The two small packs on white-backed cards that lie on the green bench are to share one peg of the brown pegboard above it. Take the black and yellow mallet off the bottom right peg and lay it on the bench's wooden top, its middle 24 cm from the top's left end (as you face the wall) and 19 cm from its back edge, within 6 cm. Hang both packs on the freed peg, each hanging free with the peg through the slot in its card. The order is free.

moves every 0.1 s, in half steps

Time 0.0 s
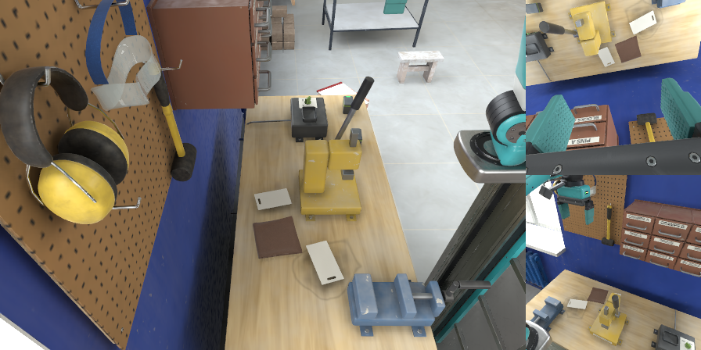C546 R564578446500600500497500400094e635556432

hold
R486508495501500506500
R467522489503500514500
R444538480504500524500
R426552476503500532500
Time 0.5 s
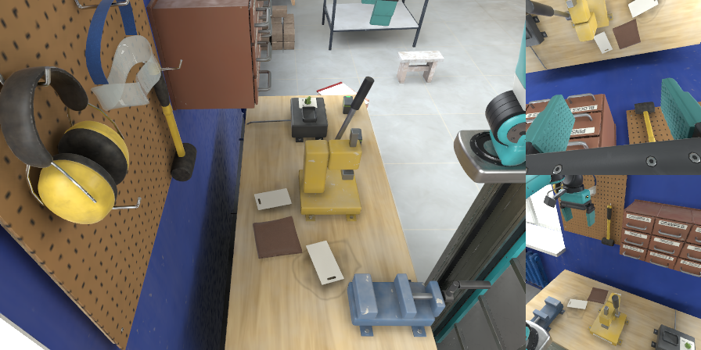C546 R555584443487599502497502400094e636556431

R412560471502500538500
R408560471502500540500
R405562468502500542500
R404562472502500542500
R404562472502498542500
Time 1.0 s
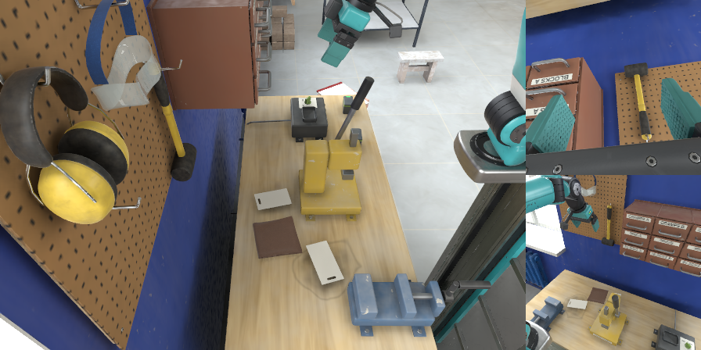C546 R531600436453588504496503400094e633557430

R404562474502498540500
R404562476500498542500
R404562478500498542500
R408558479500498540500
R408560479502500540500
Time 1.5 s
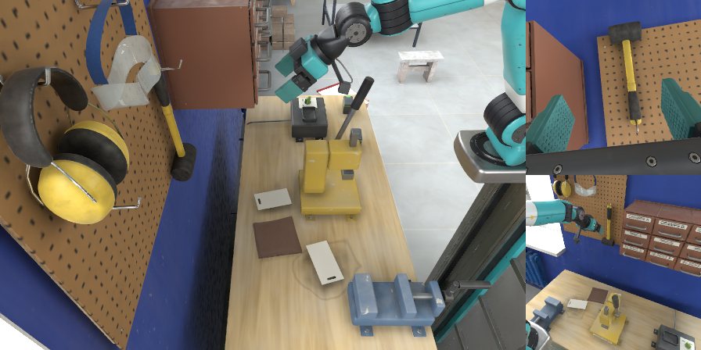C546 R505617430425566504497503400094e619561428

R411558483500500542500
R413556483500498542500
R415554487500498542500
R419550488500498540500
R425546490500498540500
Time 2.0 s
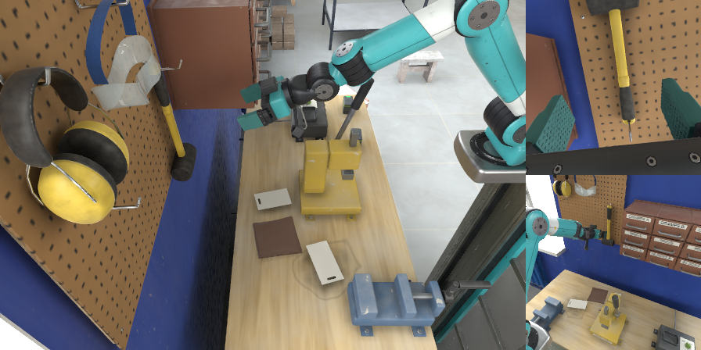C546 R482631427406534503497502400094e599573427

R429546491498500540500
R441540492498500536500
R454530493499498530500
R474516497498498520500
R488508499
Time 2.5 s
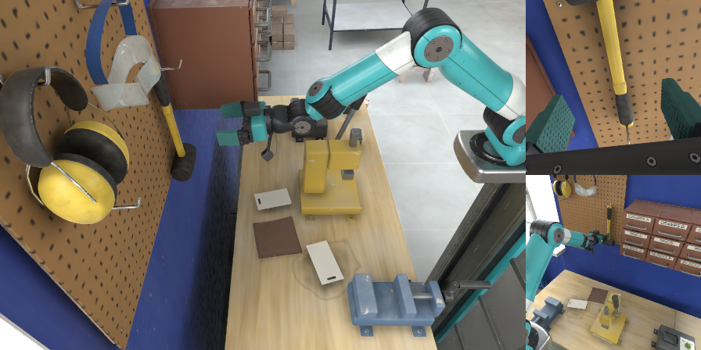C546 R470639426400509502498500400094e583588426

hold
hold
R498504500500500500493
R482514500502500502500
R462528500502500504487
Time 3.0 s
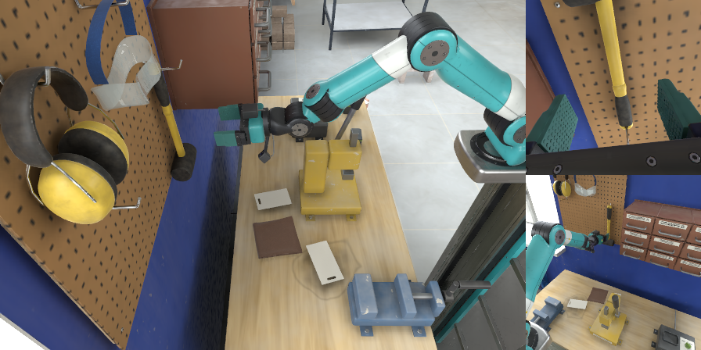C546 R467641425400508502498500400077e581590426

R440546500499500508500
R430554501499500510490
R424556500501500508500
R424546500501500506496
R426532501499500506500
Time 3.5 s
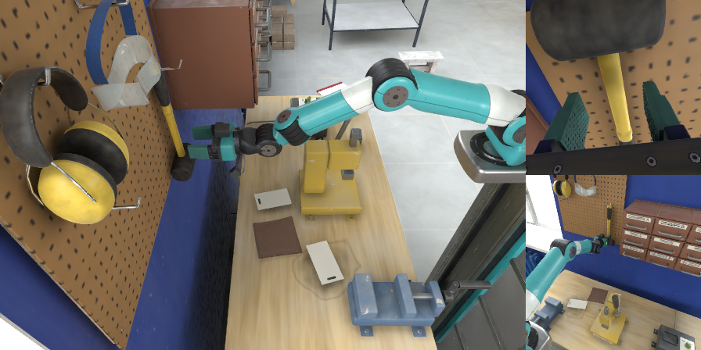C546 R450653426400502502498500400060e568615426

R432522501
R446510501
R458504500
R478500500
hold
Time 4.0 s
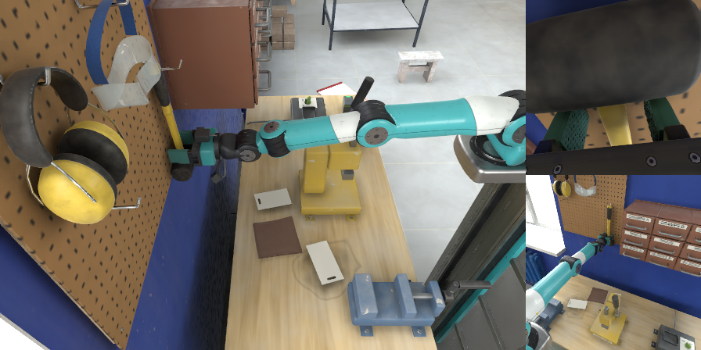C546 R437656426400500502498500400060e564642426

R500494500
R500500500500500500460
R500500500500500500460
R500498500500500500460
R500500500500500500466
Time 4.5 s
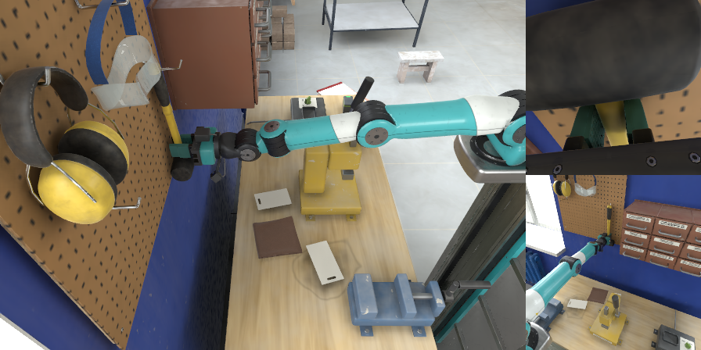C546 R437656426400500502498500400023e564642426

hold
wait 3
R502500500
R506498501
R512496501
R518494500
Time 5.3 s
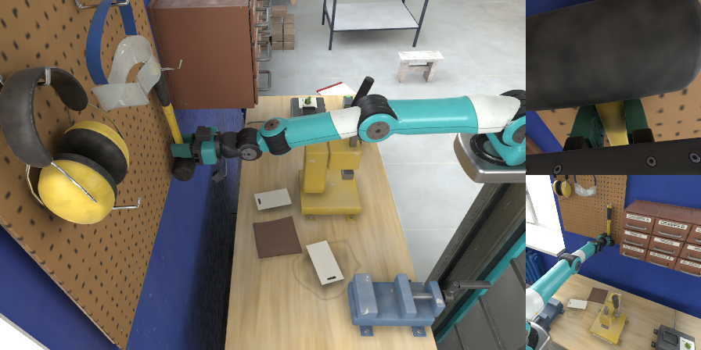C546 R438656426400501502498500400023e564637426

R522494498
R526494499
R528494499
R528494501
R524494498
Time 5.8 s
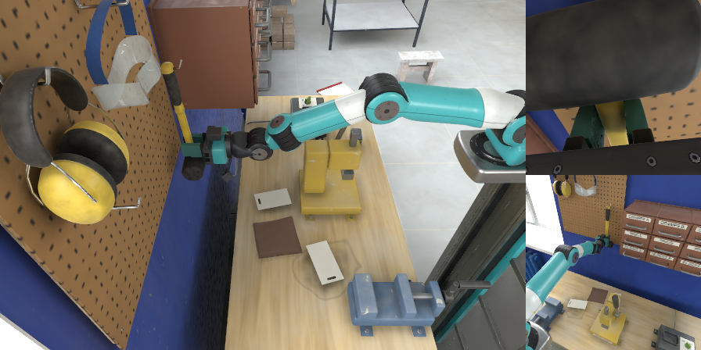C546 R445655426400501502498500400023e566623426

R526494499
R534494499501500492500
R540496500500500484500
R544492498500500480500
R544492498500500480500
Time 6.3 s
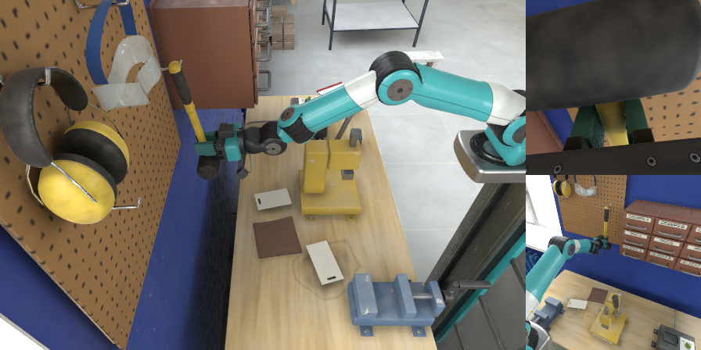C546 R454655426401511502498500400023e571608426

R542490500500500482500
R536492500500500484500
R534492499500500484500
R532490499499500486500
R520494500
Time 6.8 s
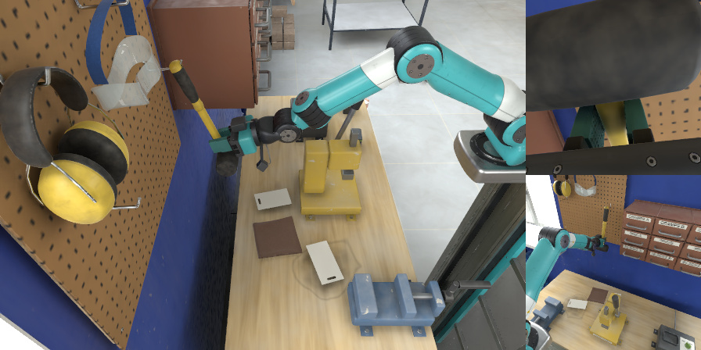C546 R464653425404528502498500400023e577596426

hold
hold
R502498500
R503498494498500502500
R506494464482502500500
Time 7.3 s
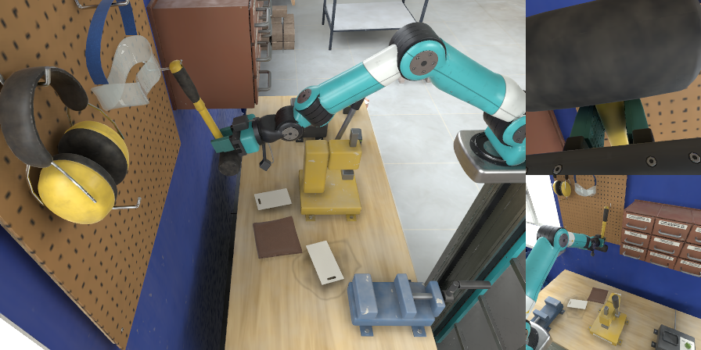C546 R465653424404529502498498400023e578595426

R509490433466502499500
R512482419458502498500
R514474421456500498500
R516466421456500498500
R517466435462502498500
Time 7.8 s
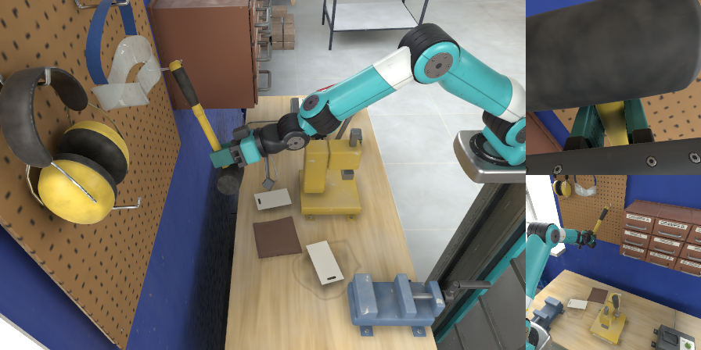C546 R467648404405532492494461408023e581592418

R513488489494500501500
R511514549530498505500
R509522587548496505500
R511516594550494505500
R511506594550494503500
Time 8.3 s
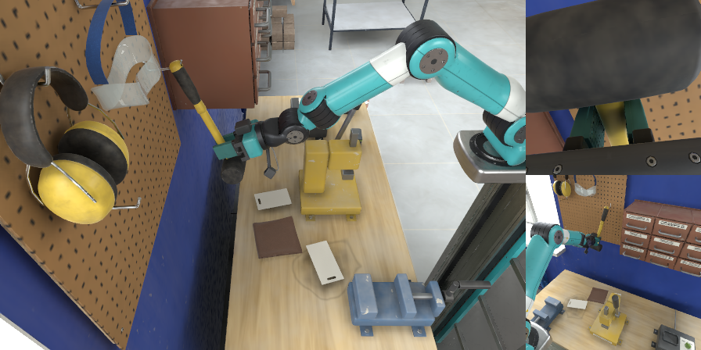C546 R468652419406533500496489401023e580592422

R512498596552494501500
R515488594550494499500
R516482582542494498500
R513490515508496499500
R511500449472500501500
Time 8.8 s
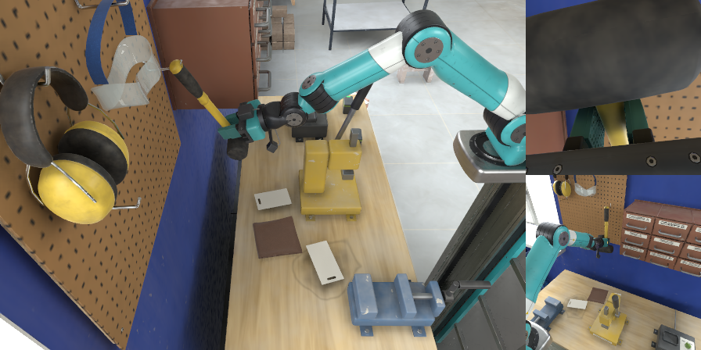C546 R469651435406533507499520402023e581590429

R509502410452504501500
R511492407452506499500
R513482407452506497500
R513474409452506497500
R515464411450506495500
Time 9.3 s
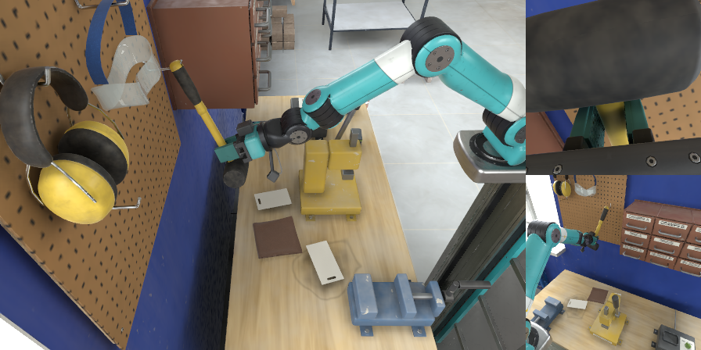C546 R469650412406534496495475403023e582590420

R516460421456504494500
R516484482490500497500
R513510546526496501500
R514520584546492501500
R513516594550492501500
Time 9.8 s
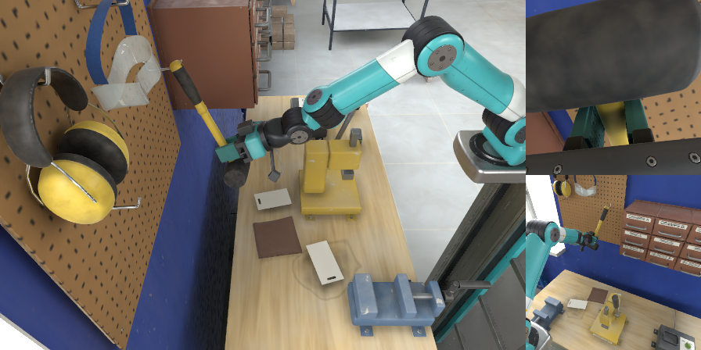C546 R470650412407536497493476403023e582589420

R516504596550490499500
R516496596551490497500
R516486598551490497500
R516480584545492496500
R516488522512498497500
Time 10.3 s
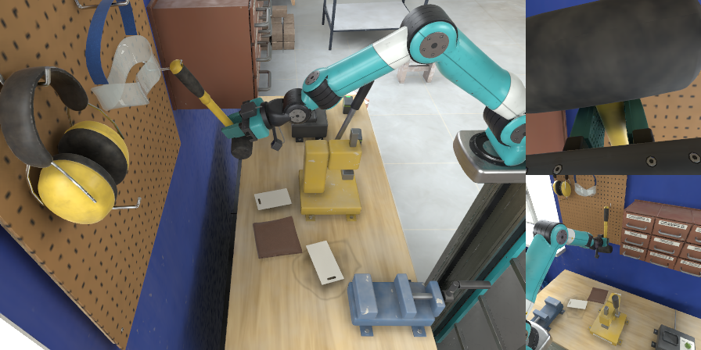C546 R472650436407537507501520402023e583588430

R513498453476504500500
R513498413454506499500
R513492407452508499500
R516482405450510497500
R516472405448510495500
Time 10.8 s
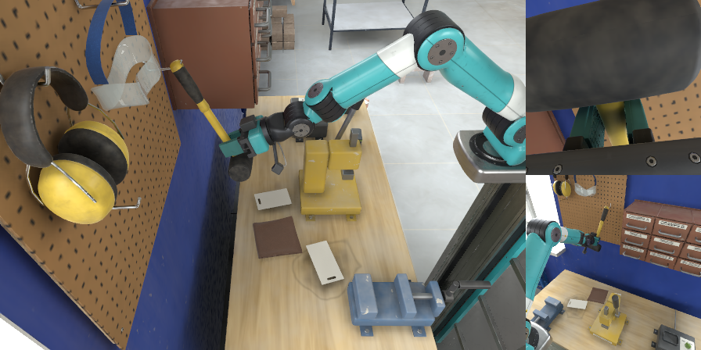C546 R472650415408538497495480402023e583588422

R517462409450508493500
R518458419455506491500
R518478478486502495500
R518504540522496500500
R518516582546492501500
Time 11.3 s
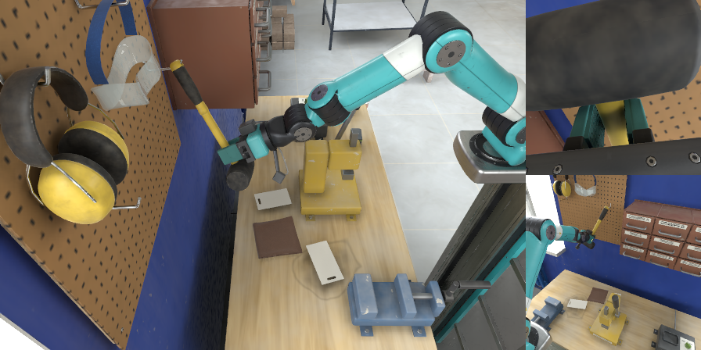C546 R472648409409540496491471405023e585586418

R519512594552488501500
R520502597550488499500
R520494599552488499500
R520482597551488497500
R519478586547490497500
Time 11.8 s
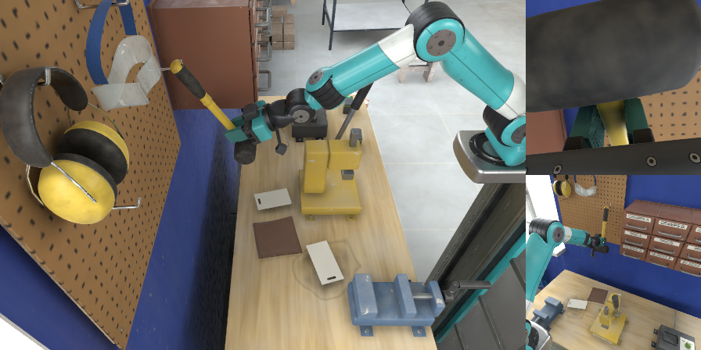C546 R474649432409542505500514401023e585585428

R517484526514498497500
R516494459480504500500
R517494415456508500500
R516490403450512499500
R518478403450512497500
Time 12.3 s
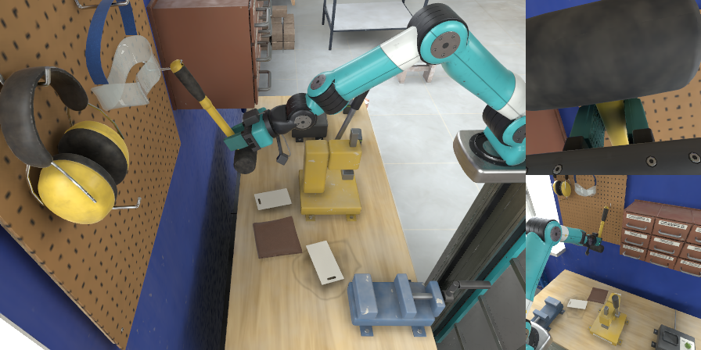C546 R474650422410543501497495400023e585585425

R518470403448510495500
R518460405450510493500
R519456415454510493500
R519474474484502496500
R520500536520494500500
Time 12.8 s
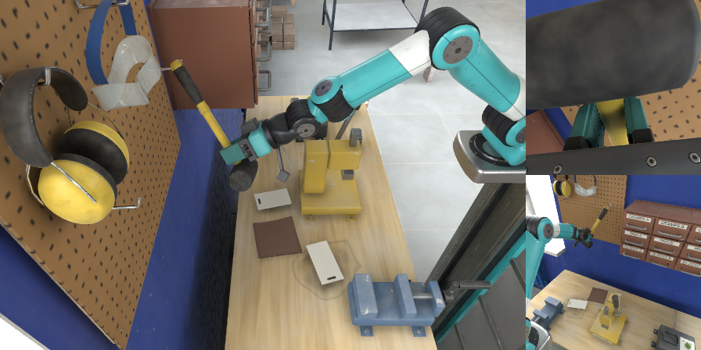C546 R475645405411545494488464408023e587584418

R522512581544488502500
R522510597552486501500
R524500601552484499500
R524490603553486497500
R522480603553486495500
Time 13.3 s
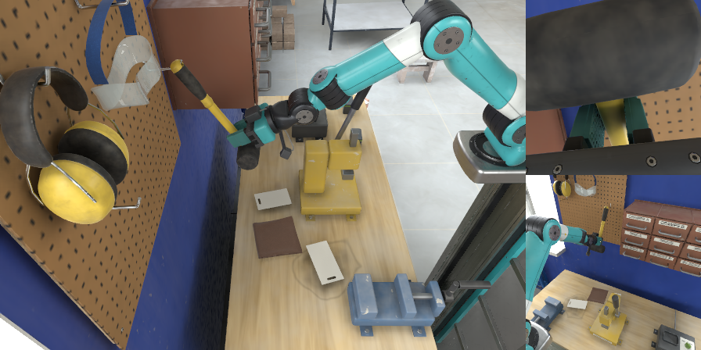C546 R476649427411546503499505400023e587583426

R523474591547488495500
R521480532516496498500
R520490464482506500500
R518492419458510500500
R518488397448514499500
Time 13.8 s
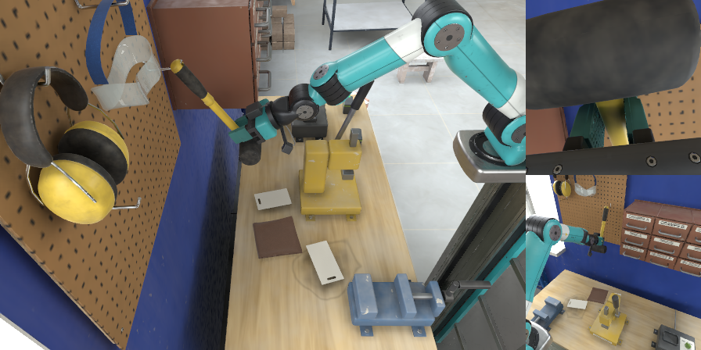C546 R477649426412548502498500400023e588583427

R518476399448514497500
R518466397446514497500
R518456401448514495500
R518450405450514493500
R516458437466508497500
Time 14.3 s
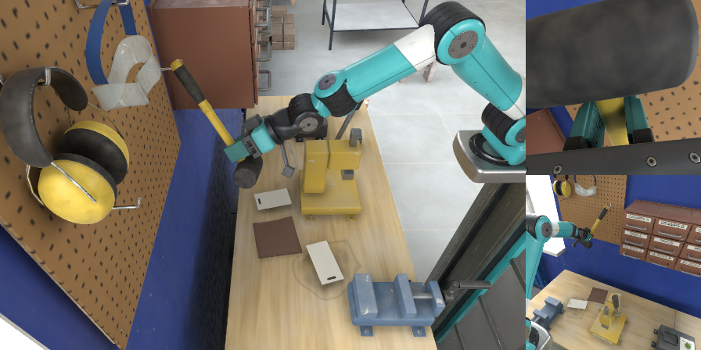C546 R477644405413550494486465407023e589582418

hold
hold
R519478490
R519482496496498502500
R522494524512494501500
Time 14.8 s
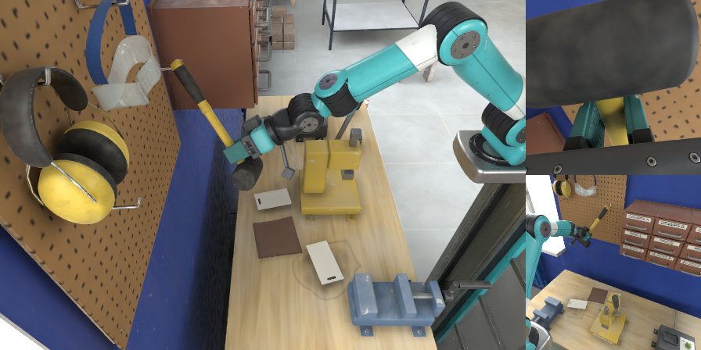C546 R477643402414550492485460410023e589582417

R524506559532488503500
R525514591550484503500
R526508599552482501500
R526496601550484499500
R526488605553484497500
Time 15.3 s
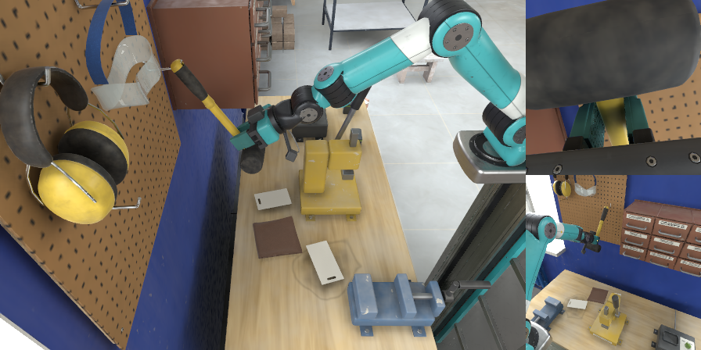C546 R479647422414551501496496400023e589581424

R524478605553484495500
R523472595547486495500
R521478534516496498500
R521486468482506500500
R522488422460512500500
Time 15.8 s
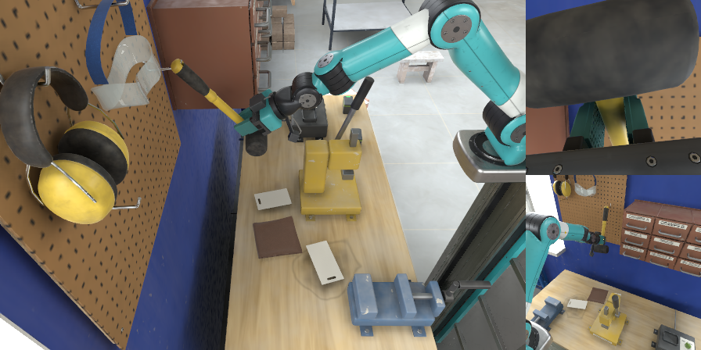C546 R481646432416553505502513401023e591579428

R520484400450518499500
R521472396448518497500
R518464397448518495500
R516454399448518493500
R515450413456516494500
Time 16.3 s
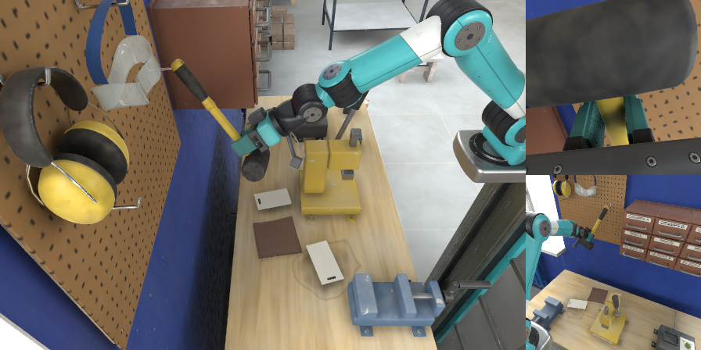C546 R481644409417556496487473405023e592579420

R519468472486504497500
R525490531516492500500
R529500573538482500500
R528502597550478501500
R528492601551478497500
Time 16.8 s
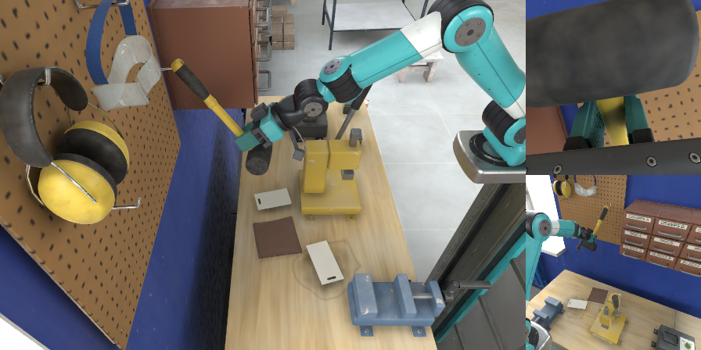C546 R483645417419558500492488401023e593578422

R528482603551478495500
R524474601547478495500
R521468589541480494500
R521474526511494495500
R523482452476512496500
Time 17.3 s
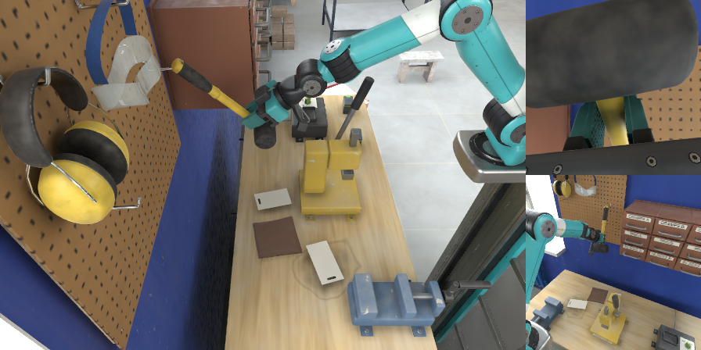C546 R486643433421562505504513401023e595576429

R524480404454522493500
R521472390448526493500
R517462395451528491500
R513456407459526490500
R518466464487510491500
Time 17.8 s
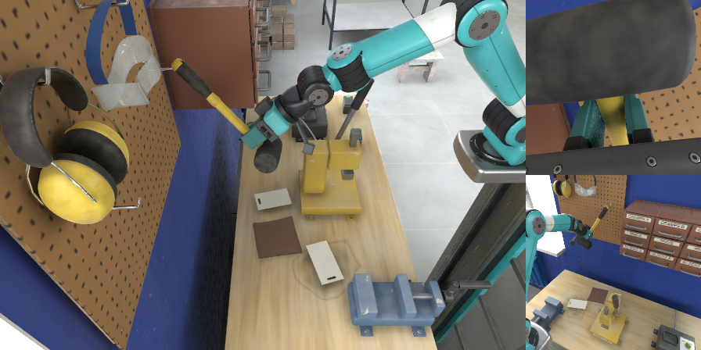C546 R488638409426568496482475405023e597575421

R523484532517490494500
R527490571535478493500
R528484583537474492500
R522478581535474491500
R521472572529476489500
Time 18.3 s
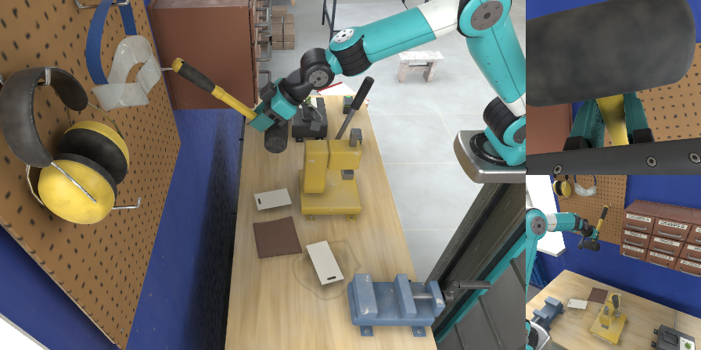C546 R493637426432573504498504400023e599572425

R526462525510490483500
R534454479488504477500
R535450469486508475500
R535440487494504475500
R524456498499502486500
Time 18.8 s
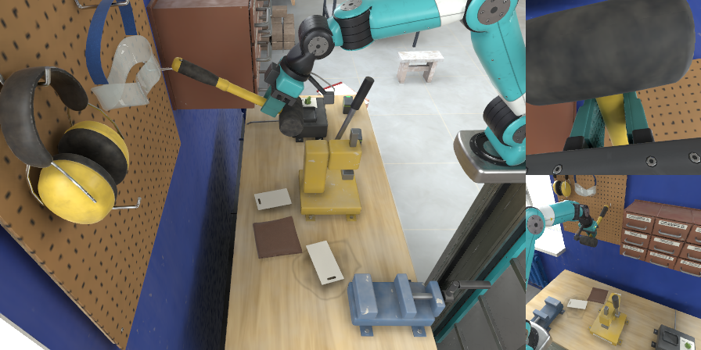C546 R501627424451587501498500400023e602570426

hold
hold
R504488500
R504486500
R510474499500500504500
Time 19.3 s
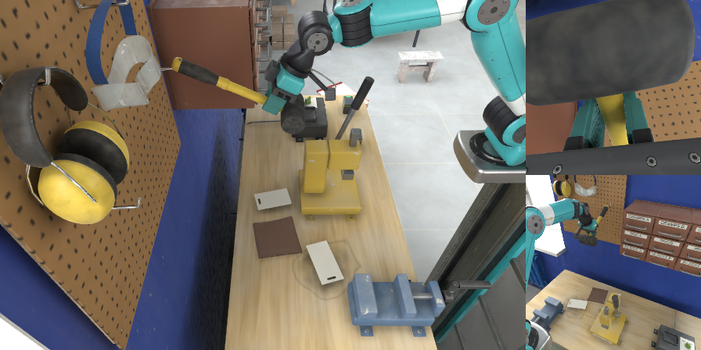C546 R501626424452588501498500400023e602570426

R516462500500500504500
R522452500502500504500
R528452499502498504500
R545472490500492496500
R564498480501484490500
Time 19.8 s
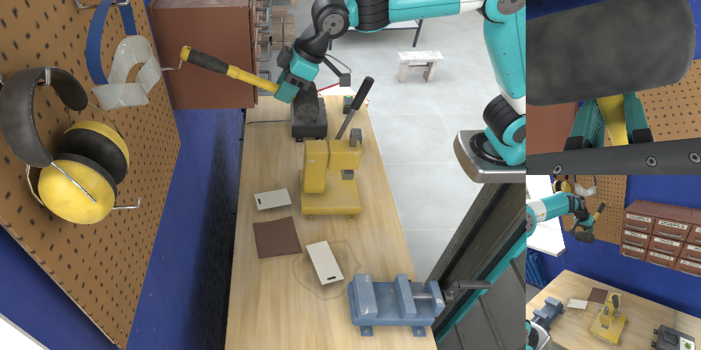C546 R510618423454589500501500400023e609566426

R565528472503474490500
R549560469505468488500
R527582469507466489500
R507596471509466491500
R495604471509468491500
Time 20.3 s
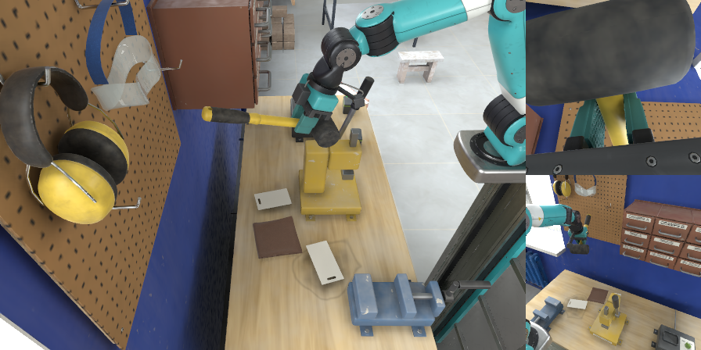C546 R518638415463592493531505405023e611565425

R495602473509468491500
R497600474509468493500
R497604474511468493500
R495602473511468493500
R495602473511466491500
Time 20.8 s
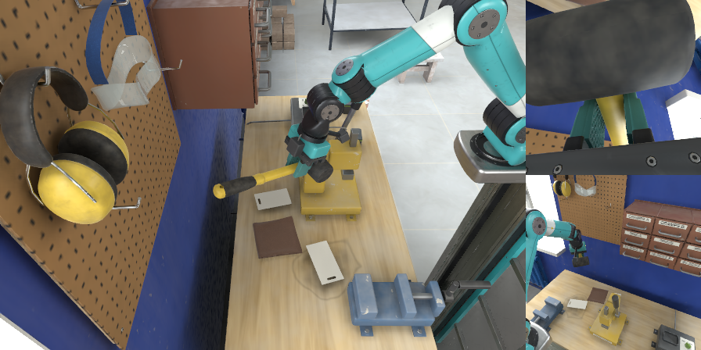C546 R516664408470595491555510417023e597575422

R495600473509468491500
R497602472509468493500
R497602474509468493500
R496602476511468493500
R492602475511468493500
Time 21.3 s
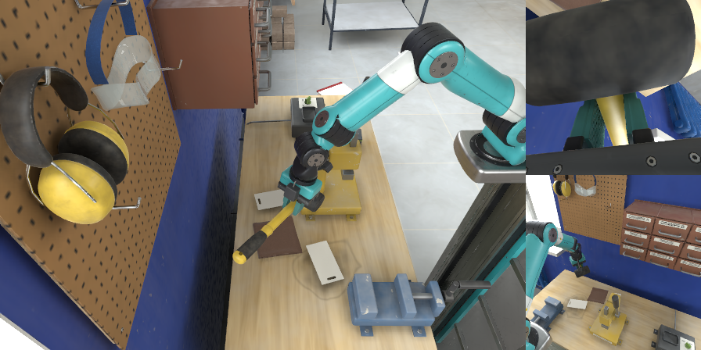C546 R515692401480598492578511438023e582591416

R494600475509468493500
R494602475509468493500
R495600473509468493500
R495600473511468493500
R494600475511468493500
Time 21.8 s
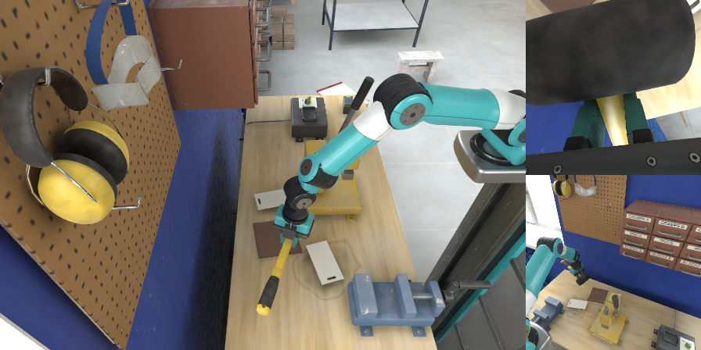C546 R513723394490599497595509469023e571614409

R494600475509468495500
R494600475509468495500
R494600477509470495500
R496602479509474495500
R497600488506484497500
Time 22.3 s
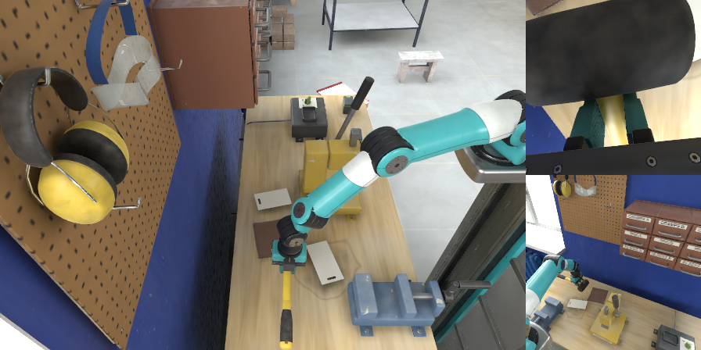C546 R511752388496600502600504495023e567644403

R499596492502492498500
R498576498
R498554500
R496530500502500502500
R498518502
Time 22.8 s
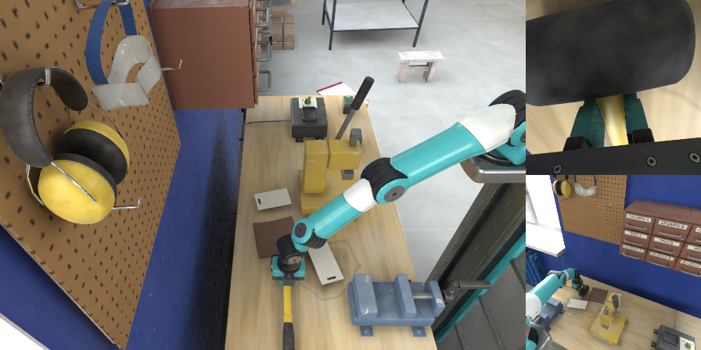C546 R511768387496600503600504498023e572669403

R500506500
hold
hold
R498500500498500498533
hold
R500500500500500500500
